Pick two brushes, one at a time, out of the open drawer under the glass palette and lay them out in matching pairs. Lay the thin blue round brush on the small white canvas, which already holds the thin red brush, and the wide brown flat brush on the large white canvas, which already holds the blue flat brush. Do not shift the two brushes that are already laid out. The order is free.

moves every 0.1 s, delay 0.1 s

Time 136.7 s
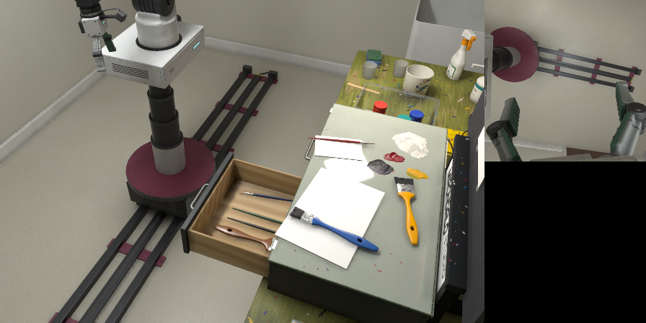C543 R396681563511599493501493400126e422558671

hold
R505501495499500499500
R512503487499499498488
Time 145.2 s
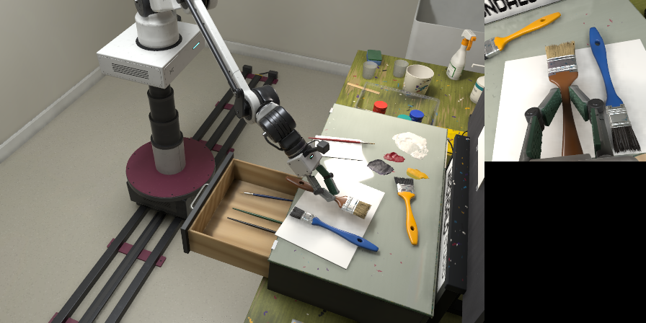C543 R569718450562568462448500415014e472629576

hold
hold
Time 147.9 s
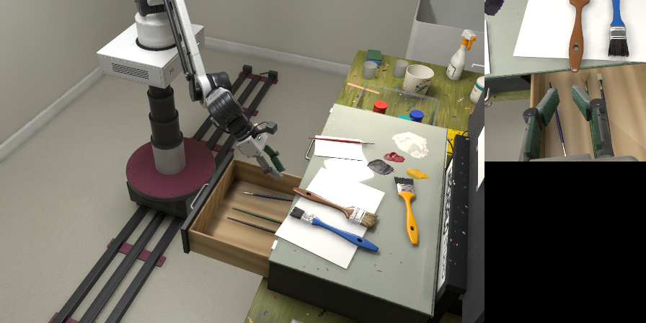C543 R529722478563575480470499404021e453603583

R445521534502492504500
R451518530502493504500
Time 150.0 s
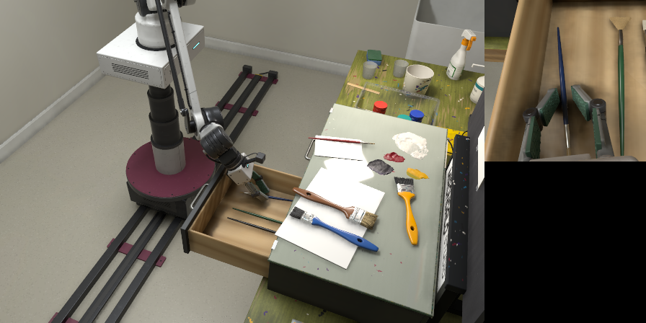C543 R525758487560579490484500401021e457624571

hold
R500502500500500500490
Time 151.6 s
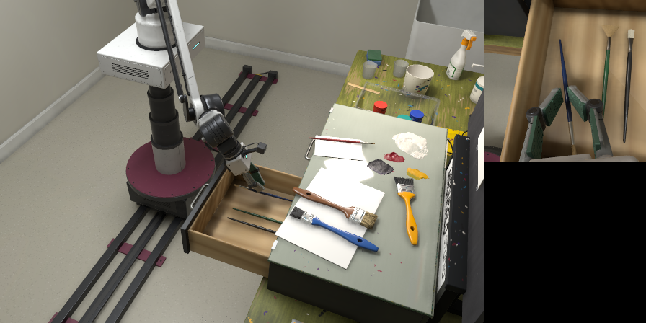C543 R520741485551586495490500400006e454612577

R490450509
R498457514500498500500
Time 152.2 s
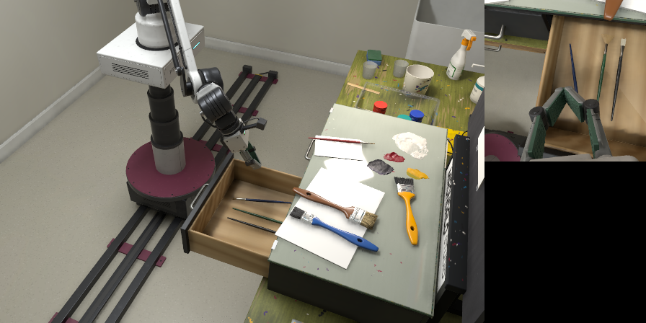C543 R518726488548588497494500400000e452601584

R505510497500500499525
R510522493
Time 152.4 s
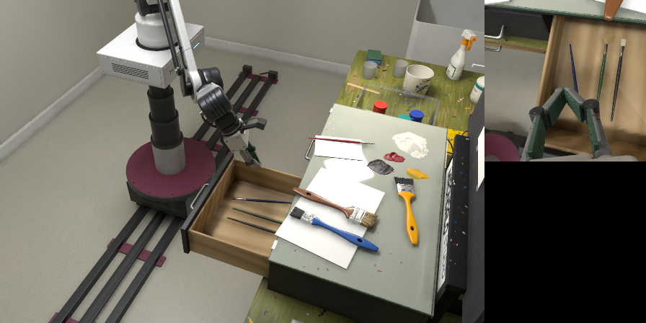C543 R518726488548587497494500400000e452601584

R515539490500500496500
R515551489500501493500
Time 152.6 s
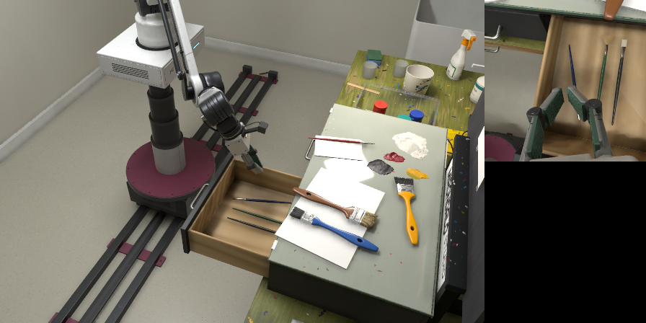C543 R520732486550587497494500400021e454606581

R511558490499501491500
R506559491499502490500
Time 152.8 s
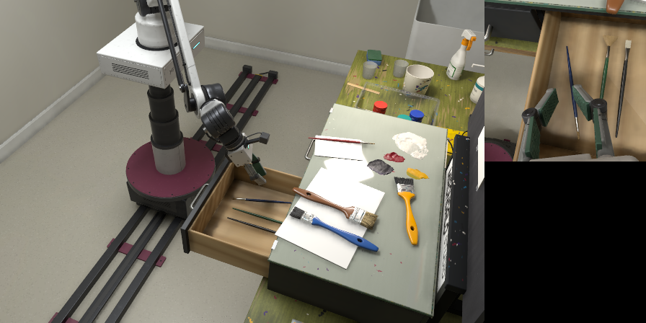C543 R522739485553585497493500400025e454610578

R503551494499501492500
R501539496500501494500
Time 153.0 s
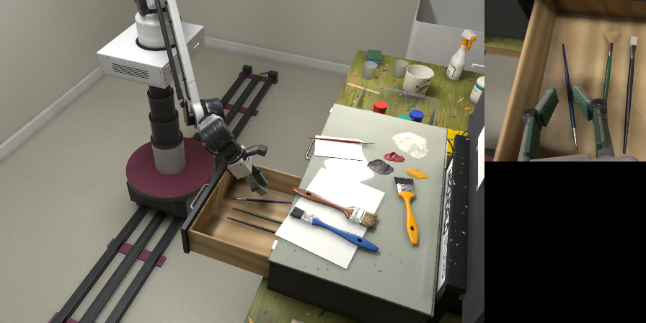C543 R523751483559581495492500400025e455621572

R501526499
R501516500
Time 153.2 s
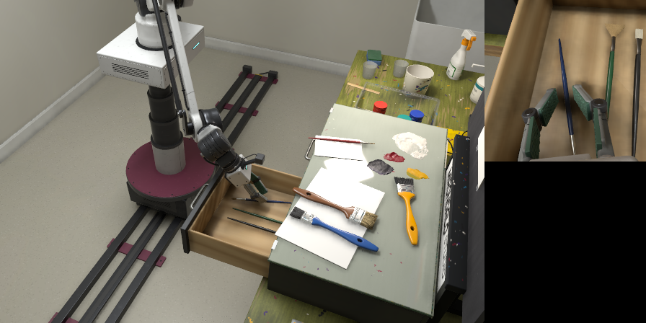C543 R524755483560580495492500400025e455624570

R500509500
R500504500
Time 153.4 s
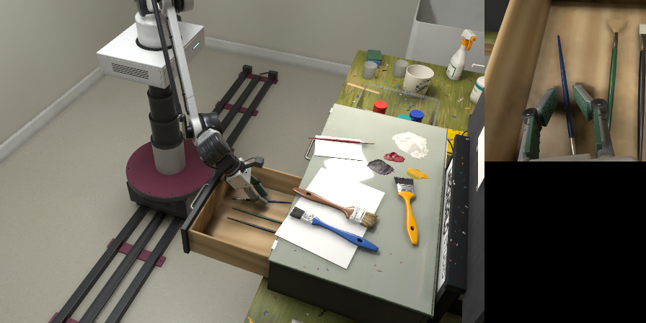C543 R524758483561579495492500400025e456627569

R500502500500500500500
R500502500500500500490
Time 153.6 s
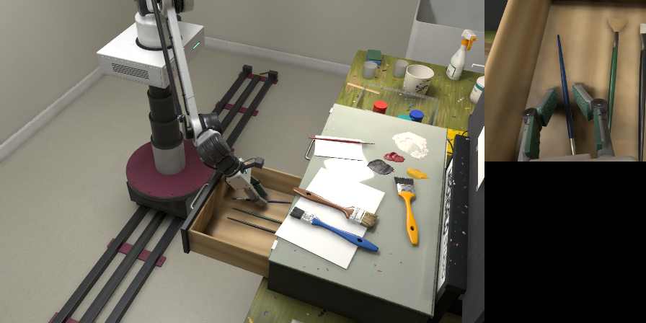C543 R524758483561579495492500400025e456627569

R500502500500500500490
R500502500500500500477
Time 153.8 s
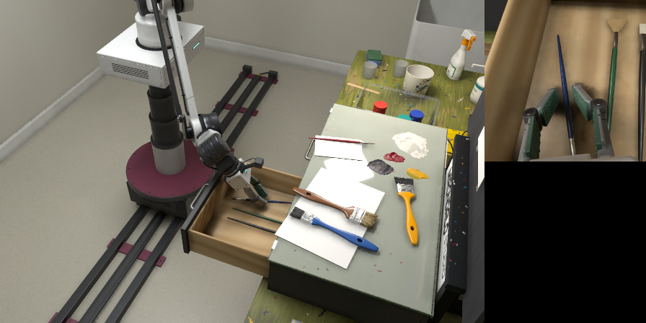C543 R524758483561579495492500400015e455627569

hold
hold
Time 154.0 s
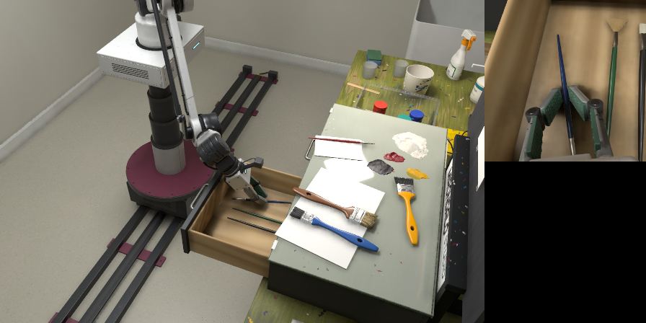C543 R524758483561579495492500400008e455627569

hold
hold
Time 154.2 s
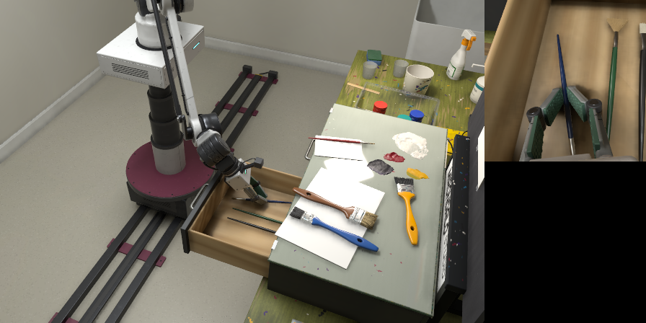C543 R524758483561579495492500400007e455627569

hold
R499491499500499500500
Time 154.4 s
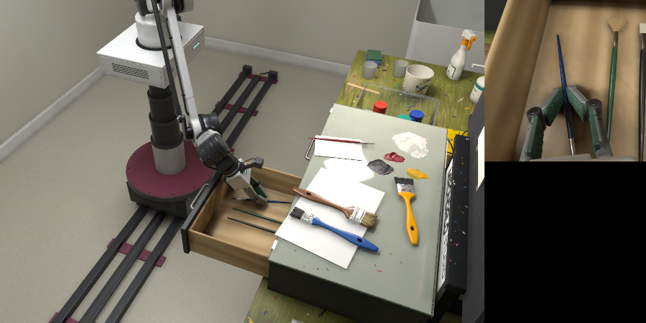C543 R524758483561579495492500400007e456627569

R498481499500498499500
R495468498500495497500
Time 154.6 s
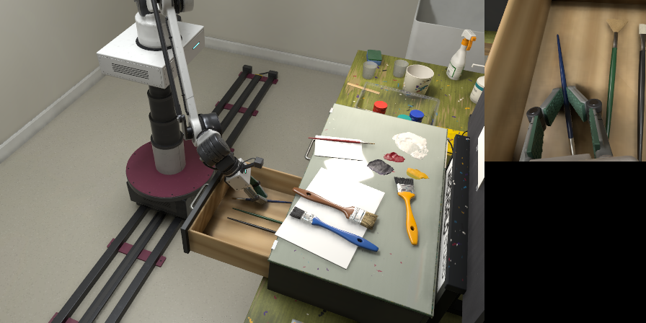C543 R524757483561579495492500400007e455627569

R492460497500492495500
R492454498500490494500
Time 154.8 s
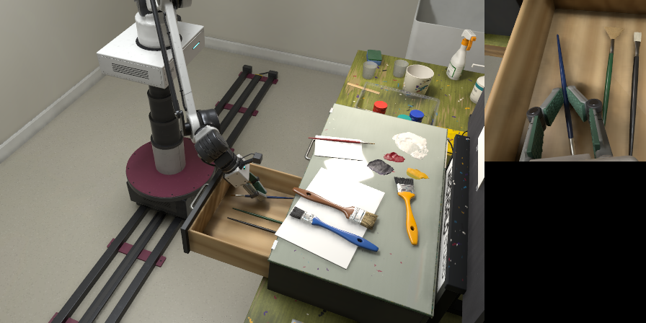C543 R522749482563577498497500400007e453622570

R494450501500489494500
R501450509500491494500
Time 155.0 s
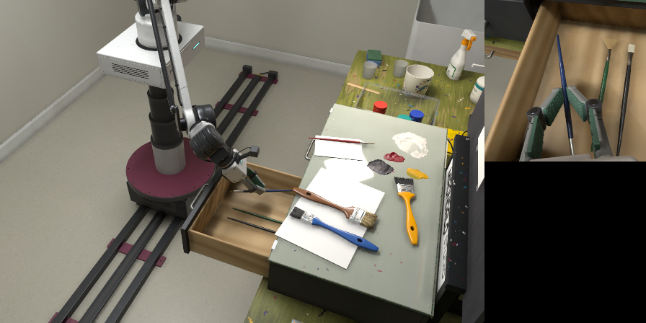C543 R521741482566575502503500400007e451619572

R509453516500493495500
R518458523500497497500
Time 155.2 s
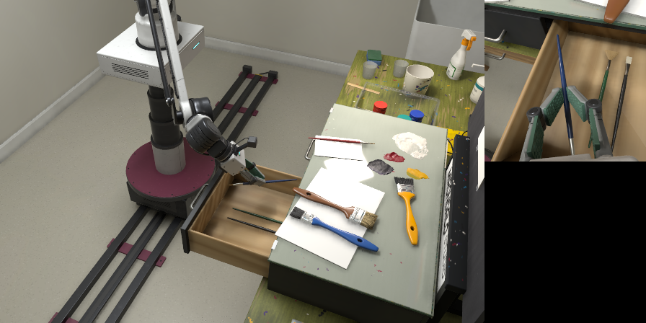C543 R521735484567574504507500400007e450616573

R527463528
R537469531500502500500
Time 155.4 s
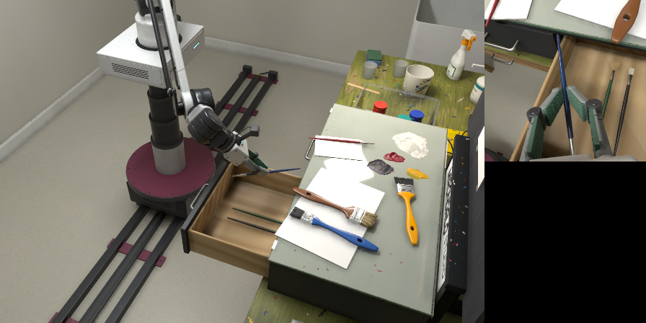C543 R526726489569573505508500400007e451608578

R545474531500504502500
R552478529500506503500
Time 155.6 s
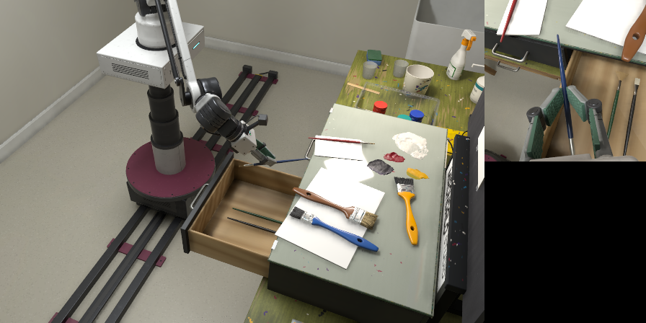C543 R533721494568573504506500400007e454603583

R556482527500507503500
R558485525500507503500
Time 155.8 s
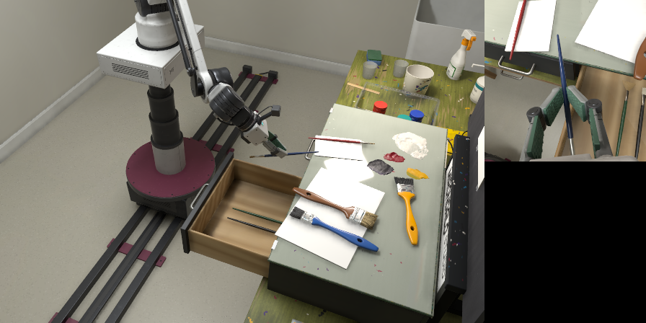C543 R542718499566575502503500400007e458600587

R560488524500507503500
R561490523500508503500
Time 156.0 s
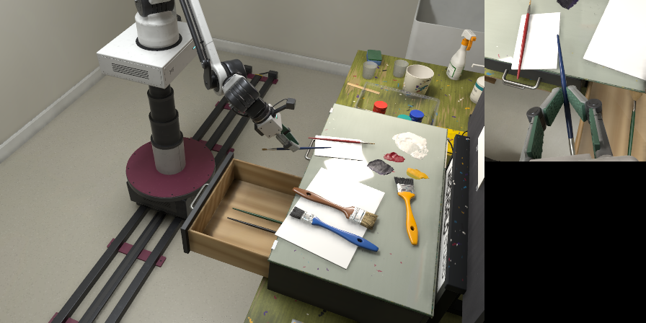C543 R550716502565576500500500400007e460599589

R561493523500508503500
R560497522500508503500
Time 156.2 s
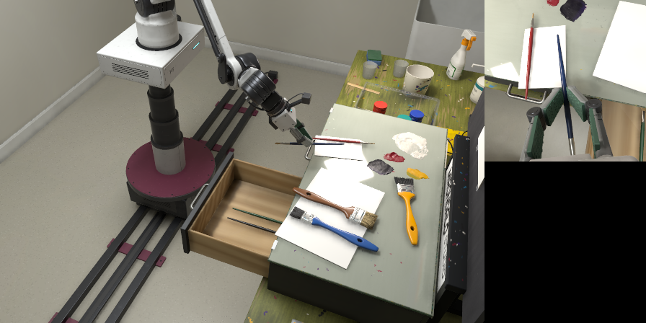C543 R563715506563577496494501400007e467598594

R557503520500507502500
R547509514500505502500
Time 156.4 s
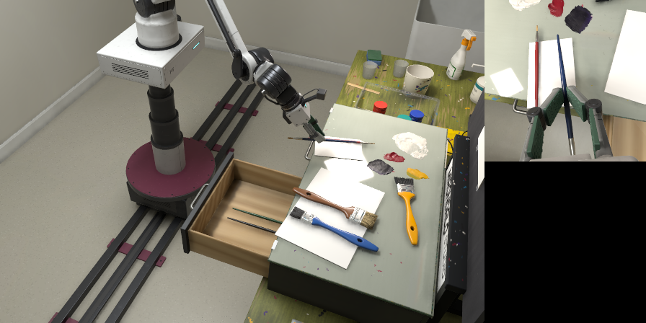C543 R573715510562578494490501401007e472599597

R534514509
R519512504
